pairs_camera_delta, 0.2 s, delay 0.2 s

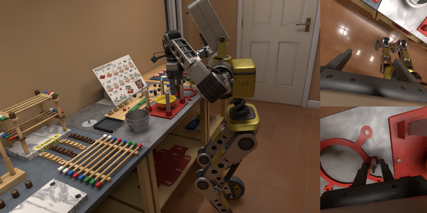R 139 -87 1740, 10 90 42, -51 41 -75, 33. L 71 -85 1066, 10 90 43, 26 -44 86, 110. Base. Camera 709, -10 -90 -43

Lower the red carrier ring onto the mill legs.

R: position x=+1 y=+11 z=+5 | L: position x=+0 y=+0 z=+0 | base forward=+0 left=+0 turn_left=+0.0
